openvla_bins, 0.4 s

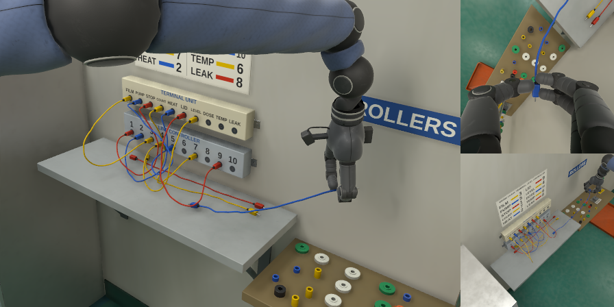R 233 76 947, 8 80 59, 3 -59 80, 4, tips 0 -16 159, 15 6 160, -15 13 160. Base. Camera 697, 5 -90 -43

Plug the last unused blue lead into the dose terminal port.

136 124 119 128 126 127 0 128 128 128 128 128 128 128 128 128 128 128 128
